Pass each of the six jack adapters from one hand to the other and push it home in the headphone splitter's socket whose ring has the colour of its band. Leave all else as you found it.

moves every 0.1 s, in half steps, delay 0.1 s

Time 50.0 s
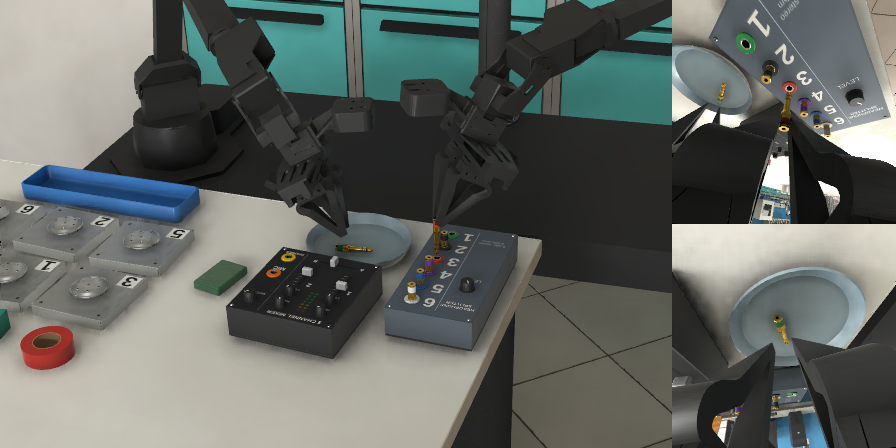C529 R497670555551585493518497598017 L522658533452587489524501403008

R530518490 L499472504494502508500
R524518495497500498500 L501490506498502506500
R516516499498500499500 L501506506500502503500
L501506506500500503500
R504502501 L499502504
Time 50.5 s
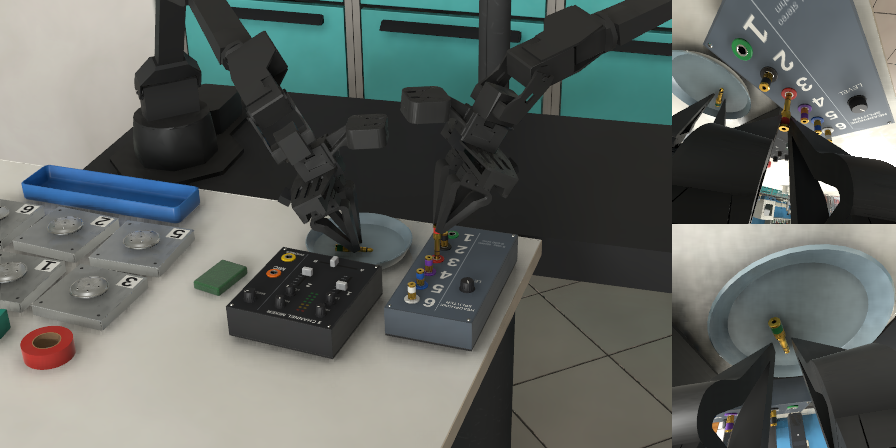C529 R500676554551586493518497598017 L522660533452587489523501403008

hold
hold
R502496501500500497483
hold
hold
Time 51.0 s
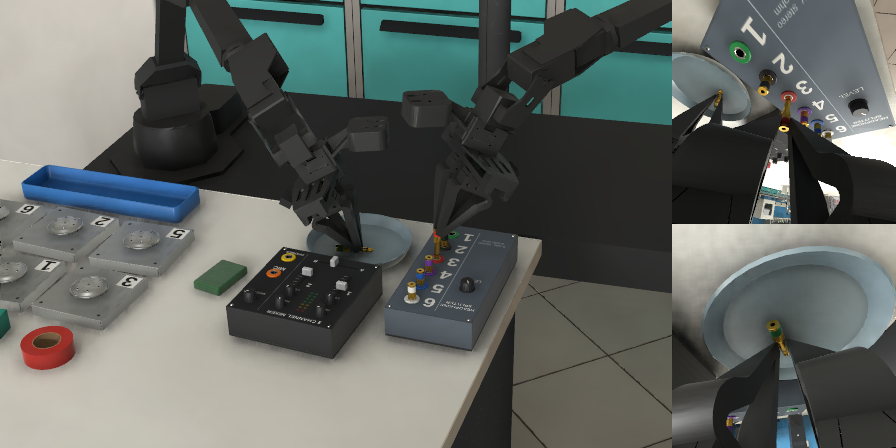C529 R500676555552585493518497598005 L522661533452587489523501403008

hold
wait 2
R505450496495500496500 L500504503501500498500
R508410493493504492500 L502516504501500496500
R511386488501520486500 L502522504
R513376482509540474500 L500524503501500496519
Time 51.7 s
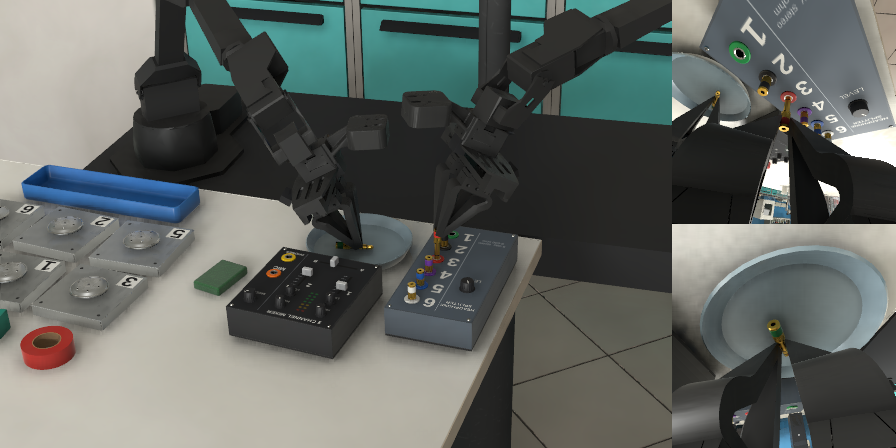C529 R501673555552585494521494598005 L522661533452587489523500403008

R512380477520558465500 L500520503
R513396472531568461500 L499506502501500498500
R514424468541572461500 L496462499499500504500
R516444467547574463500 L492414494496500509500
R515452469552572463500 L488402493
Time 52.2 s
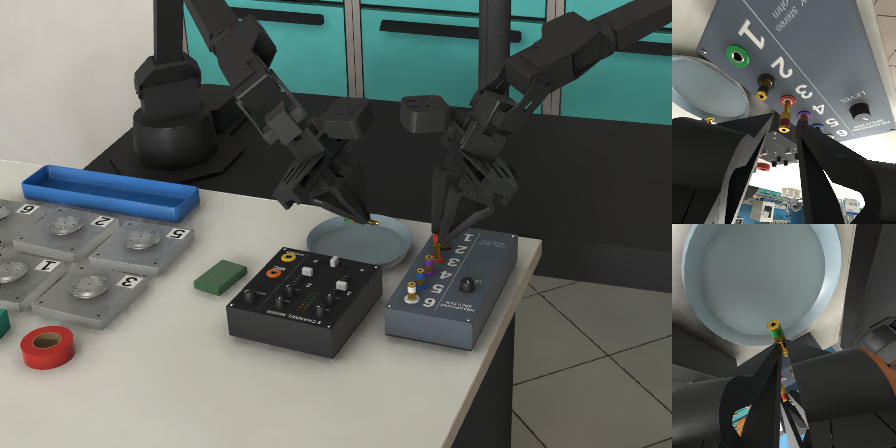C529 R503663551565576490556462574005 L522661533453588489523501403027

R517456470554570463500 L488412493495500511474
R517454470556568461500 L491456496498500506500
R517450470557566460500 L494498495500500500500
R516448472558564458500 L495516496
R516448472560562459500 L495526496501500498500
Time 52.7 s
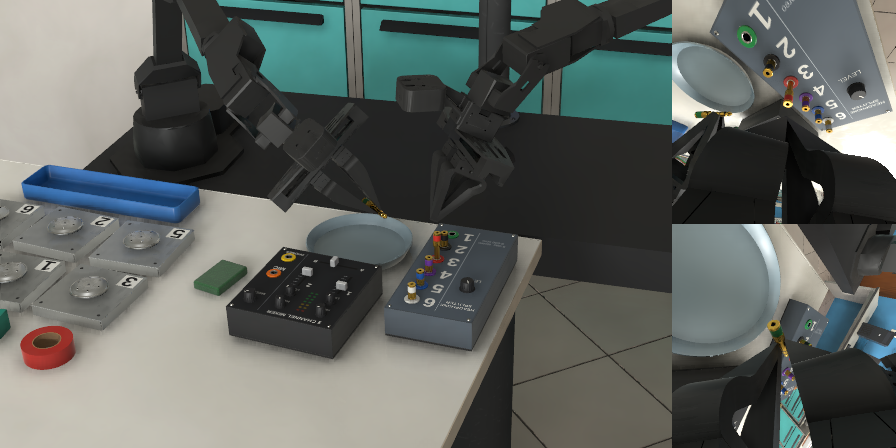C529 R506658547576564486565427521005 L521658533453588490523501403000

R513450472560560459500 L501530498500500497500
R513452475560556459500 L507540500502500494500
R512454477550546465500 L510548503501500491500
R509462481541536471500 L514558505503502490500
R505472486524522481500 L514562505
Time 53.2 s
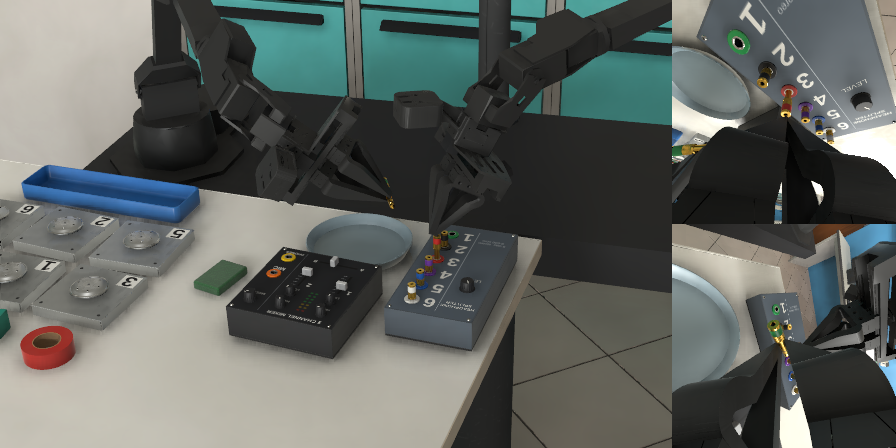C529 R509652544583552481545416469005 L521661533453588489523500403000

L512562507
L511558505
L509554504
hold
hold
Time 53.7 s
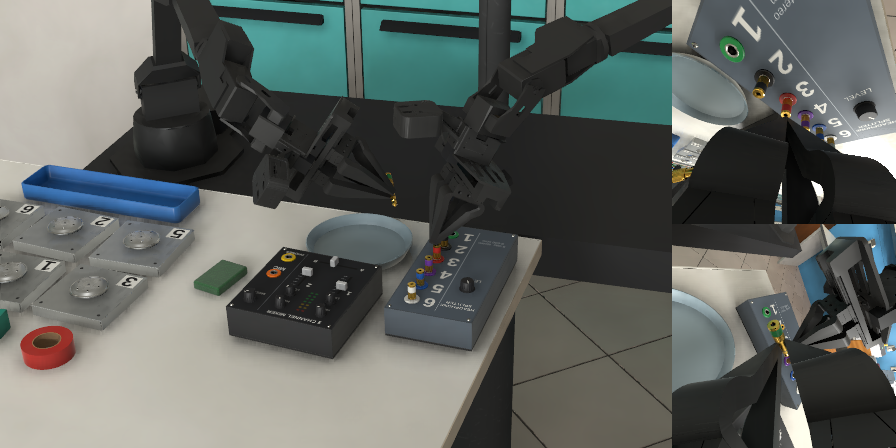C529 R509651543584550480540417462005 L521664533454588489523500403000

L500484503499500502500
L492432501495500511500
L489420502493500512500
L489418502
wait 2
L496422505490502510524
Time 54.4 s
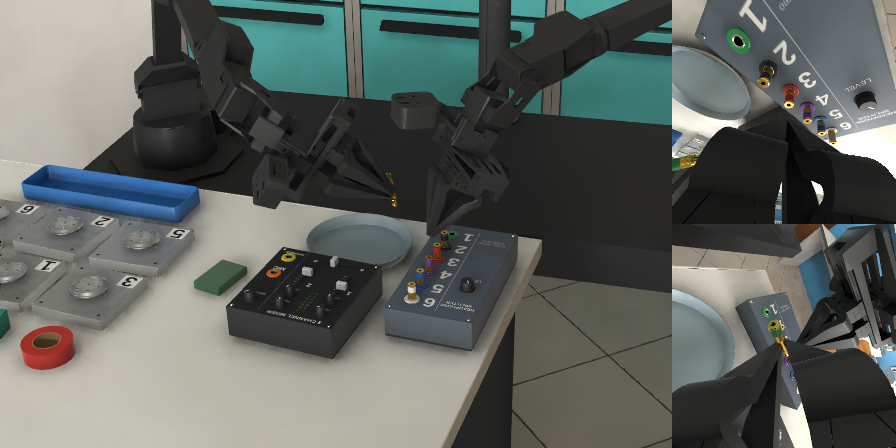C529 R509651543584550480540417462005 L520661533453588489523500403000

L496408512482504504500
L491402533462508494500
L484406553442514485500
L475428568425518477500
L472446576414520472500
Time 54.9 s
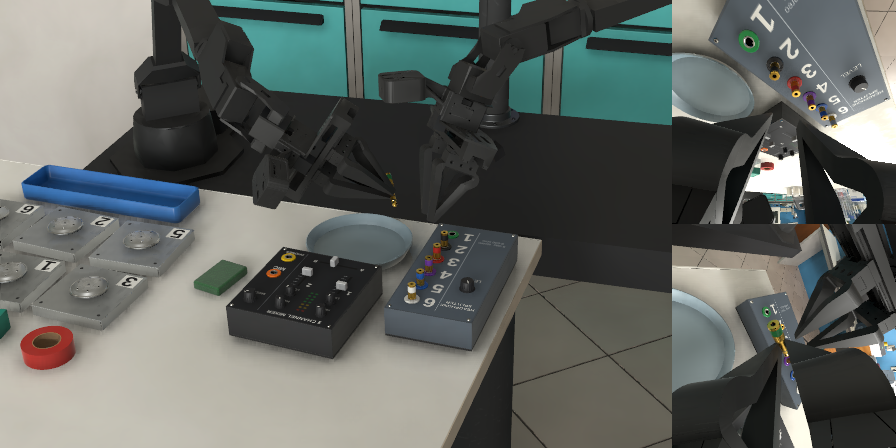C529 R509651543584550480540417462005 L519656538463588471516476404024

L472452576407518474500
L473458577405518478500
L471460573403518484500
L473460567405518490500
L473468544422516495500
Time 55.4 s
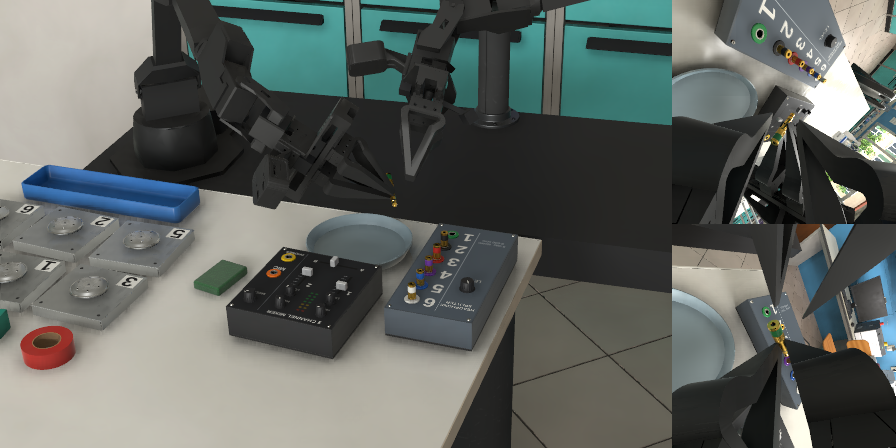C529 R509651543584550480540417462005 L514649552469562428500424435024

L475480521444514499500
hold
L492492497
hold
hold
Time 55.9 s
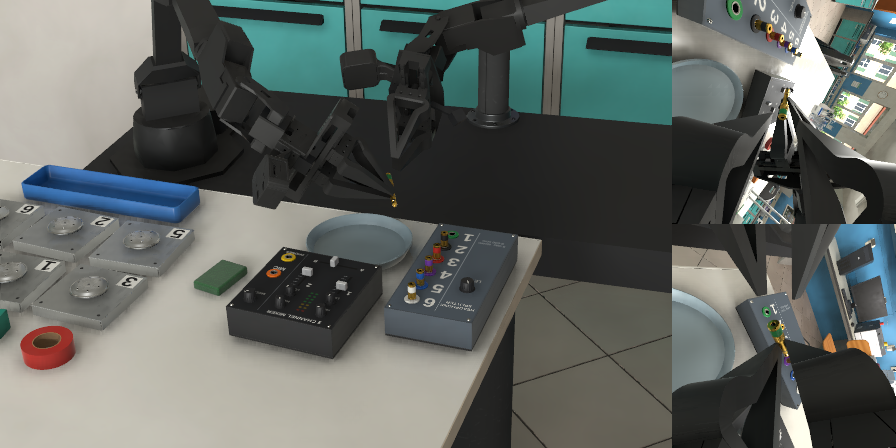C529 R509651543584550480540417462005 L511647554465544417495411455024

L493498490
L488504479498502503500
L482504470496502505500
L479496465497502508500
L481492471
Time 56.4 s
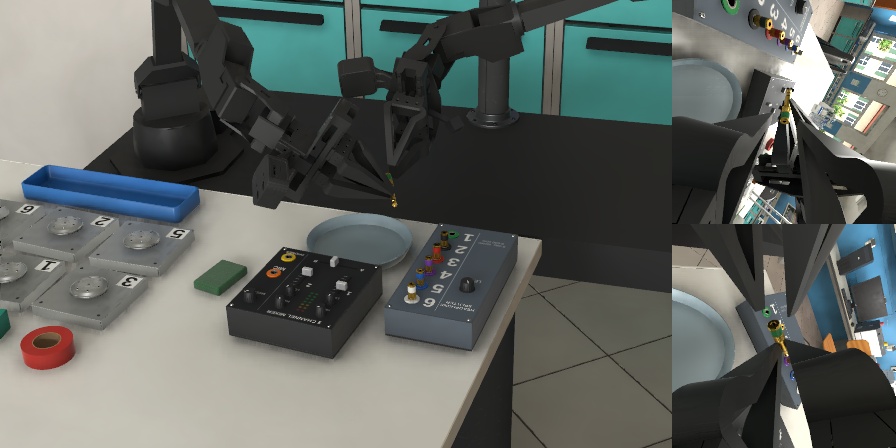C529 R509651543584550480540417462005 L509650551464543417495410456024

L484486478500500507476
L488482486
hold
hold
hold
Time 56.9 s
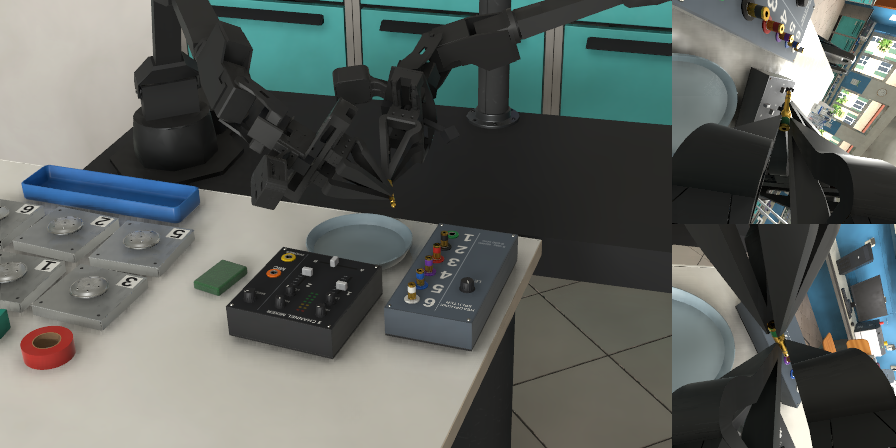C529 R509651543584550480540417462005 L508650549464543417495410456008

hold
R504484498498500499515
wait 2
R504482498497500498500
R492464504494500498500 L496466505500500507500
R474438516490500497500 L499440522506500512500
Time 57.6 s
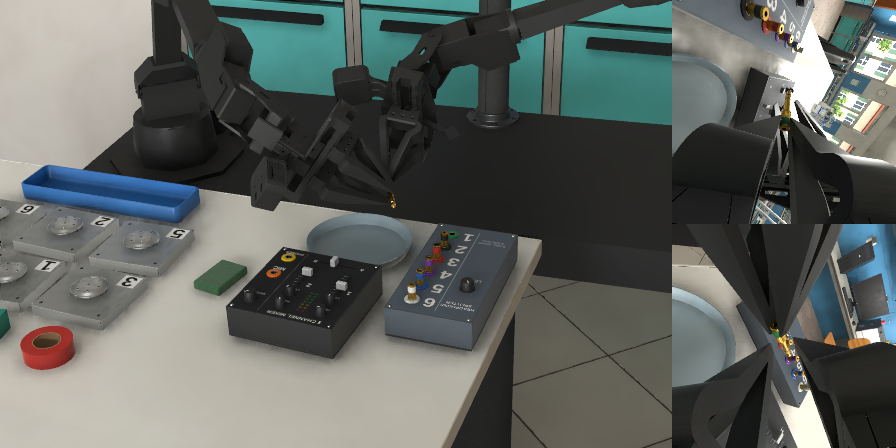C529 R508652542584550480540417461020 L508650549464543417496410456008

R453428537488506506530 L508430526521498513500
R436428570489518522500 L523432519544498515500
R434440598488530536500 L540440502564496517500
R435464616485538544500 L554450487579494518500
R445476616482534541500 L560460479586492521500
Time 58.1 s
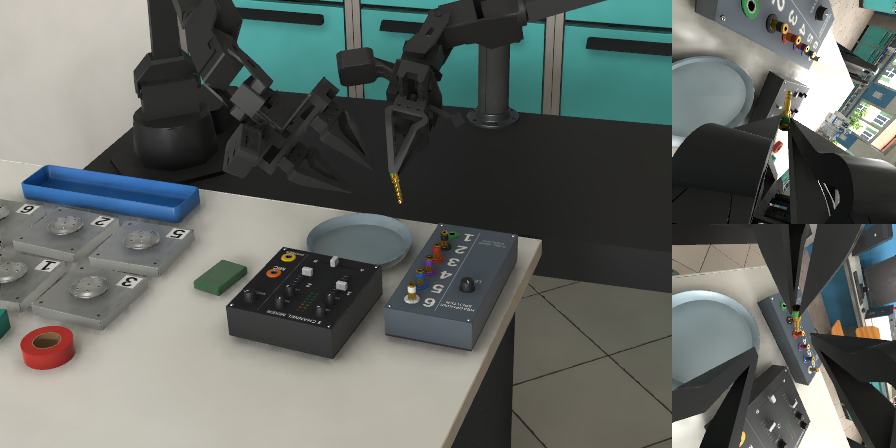C529 R498649554571563470548425455050 L512650551465564432497427432008

R454480600478526533500 L563468479587492524500
R467478572479516522500 L562468483588492529500
R480476545 L561466485586490535500
R491474523488504503500 L555466486579486538500
L546468484567484537500
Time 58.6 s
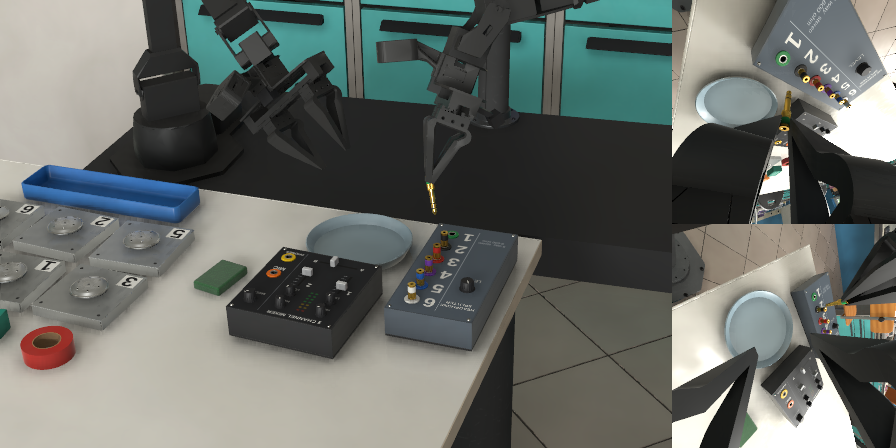C529 R492651567556572458555430455050 L523652548459588475508476403008

R498470506 L535476486548486533500
L523486492529490524500
L514486495
L507480498
L503470500499500512500
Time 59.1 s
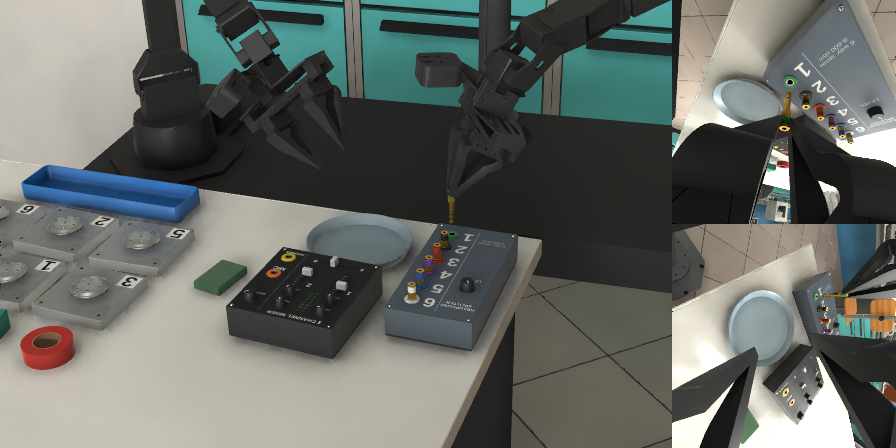C529 R492651567555572457555430455050 L527656547452587493515500401008

hold
hold
L502464501
L500468503495500511500
L502472504
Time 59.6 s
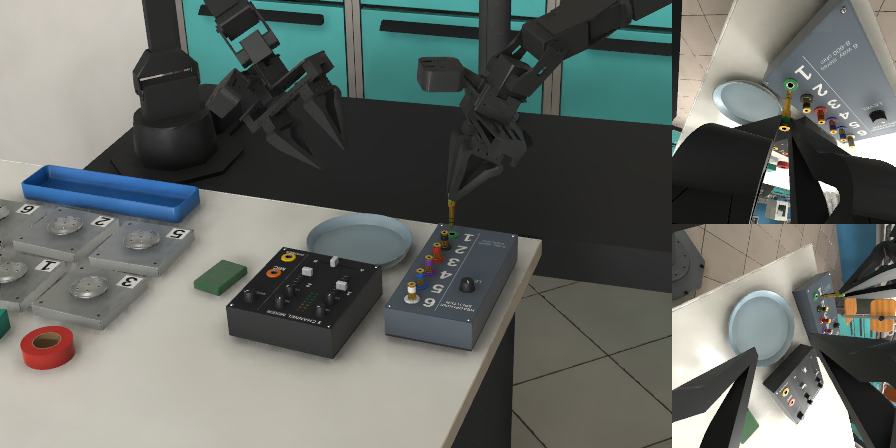C529 R492651567555572457555430455050 L527657547451587493515501401008

L501476506493500510500
L499492504495500506500
L496506502498500503500
L496510502
L497512500
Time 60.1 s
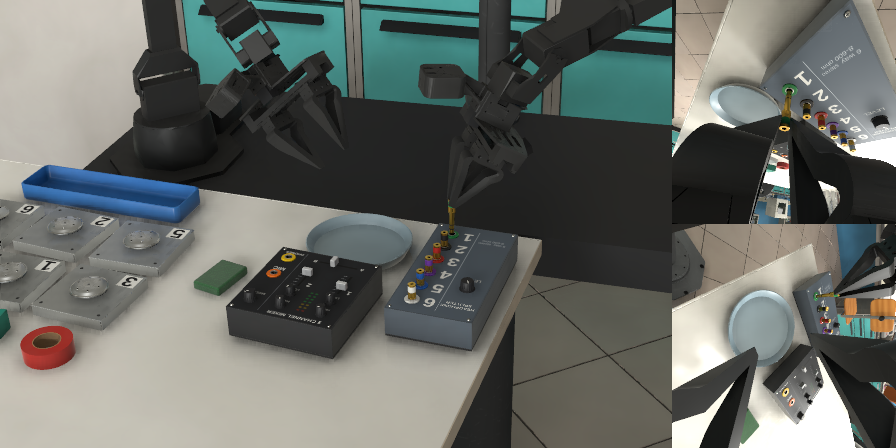C529 R492651567555572457556430455050 L527659547450586492515500401008

hold
L499506502
hold
hold
L500508500
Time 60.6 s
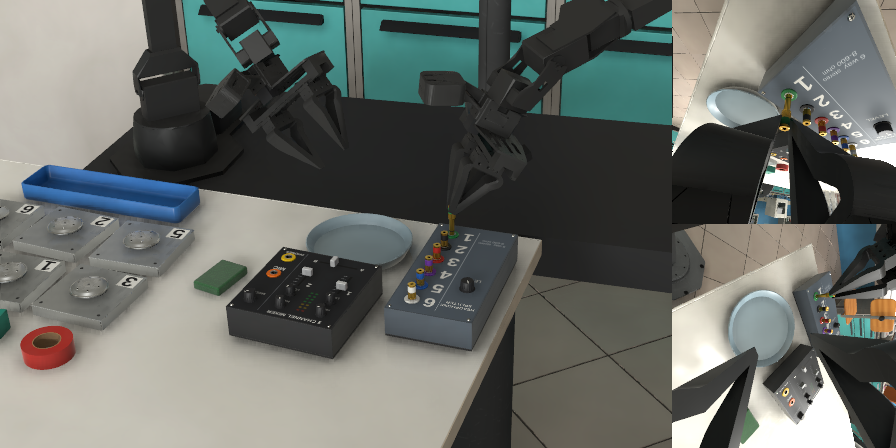C529 R492651567555572457556430455050 L527661547450586492515500401008

L503520500500500500500
L503524500
L503524500501500498518
L500516500500500500500
L498494499
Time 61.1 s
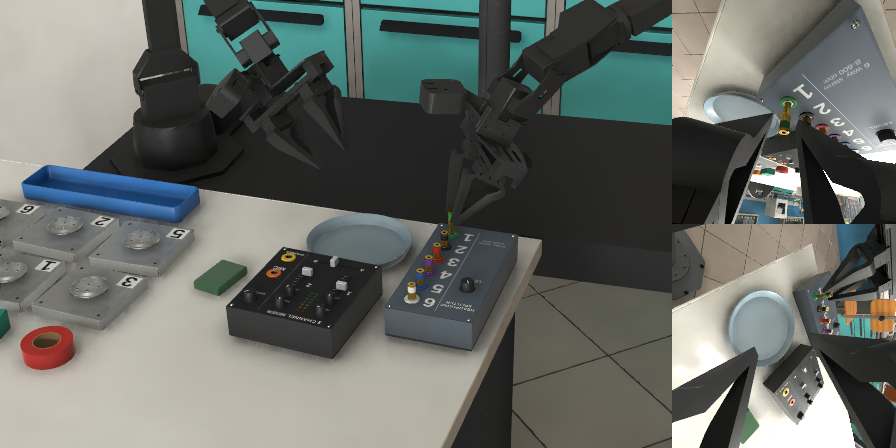C529 R492651567555572457556430455050 L528665547450586492515500401026

L490446497497500508500
L485404497495500514500
L482394497
L485406497495500514474
L490446500497500508500
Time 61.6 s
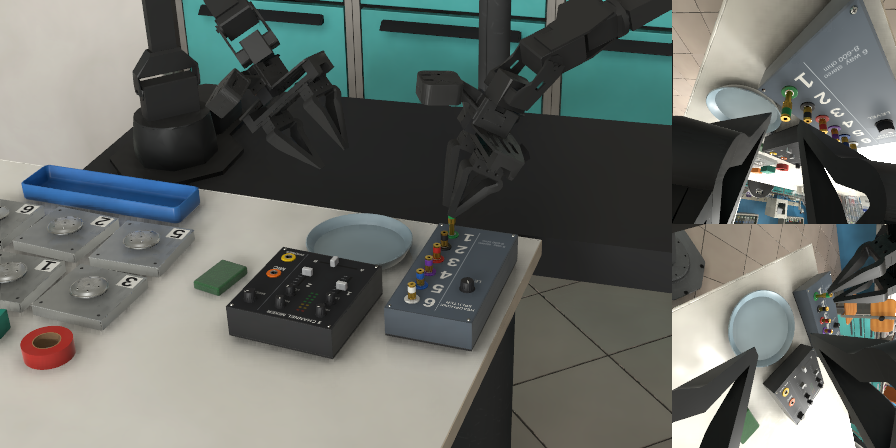C529 R492651567555572457556430455050 L526659547449586492515500401008

L493486502498500503500
L496504502499500502500
L496516502500500500500
L503532502501500496500
L509542504502502494500
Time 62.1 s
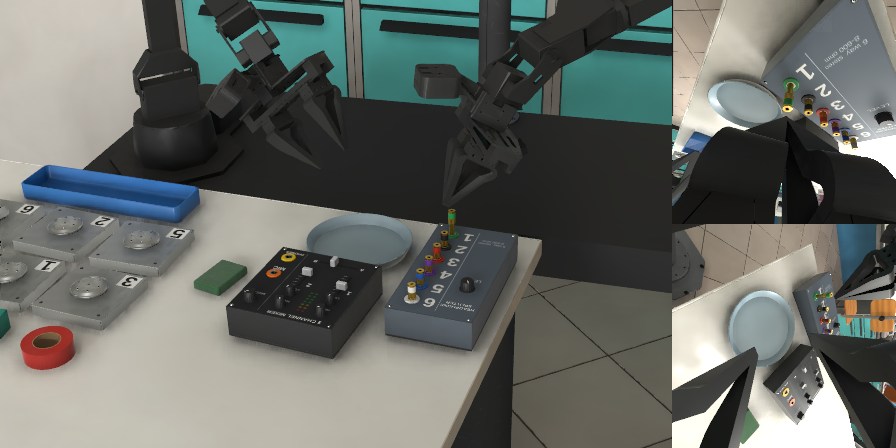C529 R492651568555572457556430455050 L526660547450586492516500401000

L514546505501502491500
L517558507503502490500
L517560507
L514560505503502490500
L511556505
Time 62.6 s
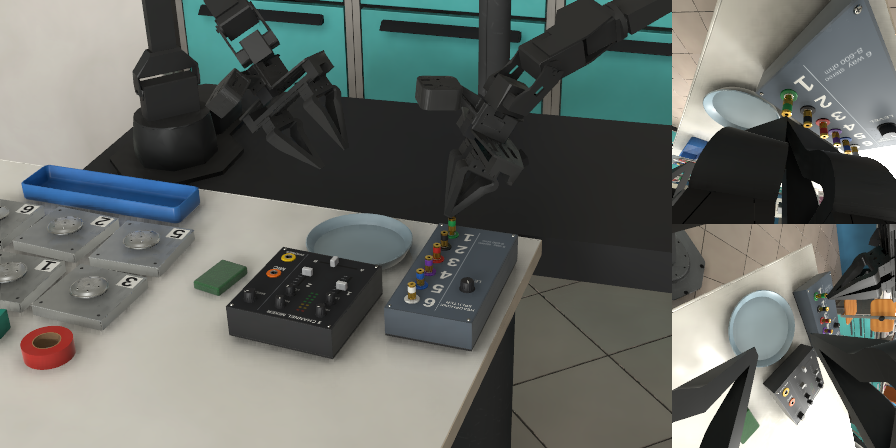C529 R492651568555572457556430455050 L526664547450586492515499401000

L509550504
hold
hold
L510484500500500500540
L513428499497500508540
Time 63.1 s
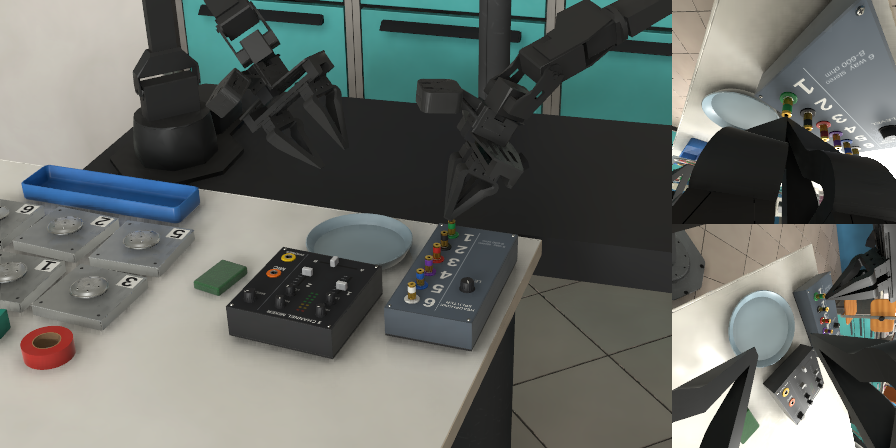C529 R492651568555572457556430455050 L526664547449586491515499401019

L541408512497500508531
L568388522496500509500
L595386532496498509500
L609402537
L597416534
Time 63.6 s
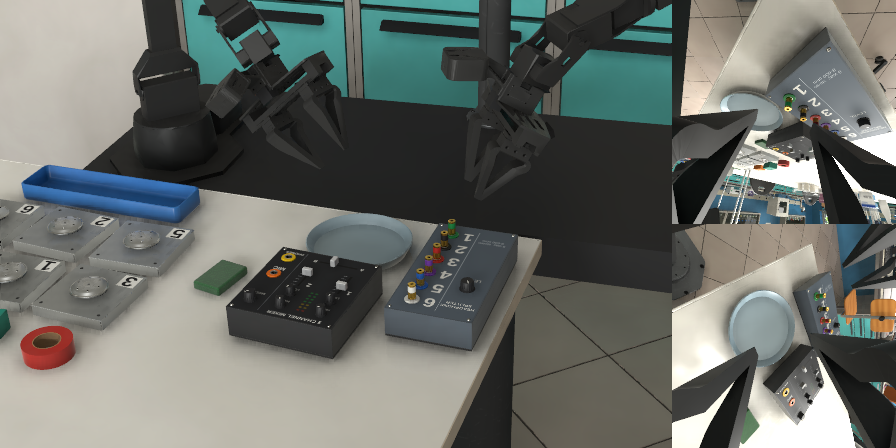C529 R492651568555572457556430455050 L538653551450586491515499401050

L577430527
L551448518
hold
hold
hold
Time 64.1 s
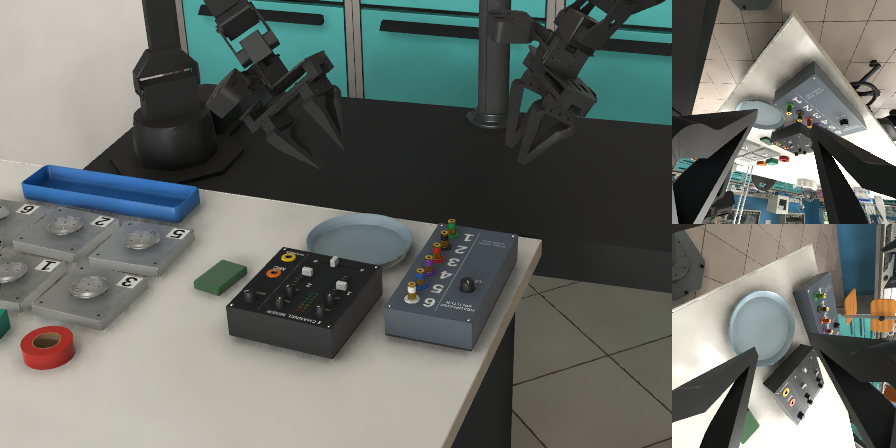C529 R492651568555572457556430455050 L547647554450586491515499401050

hold
hold
hold
hold
hold
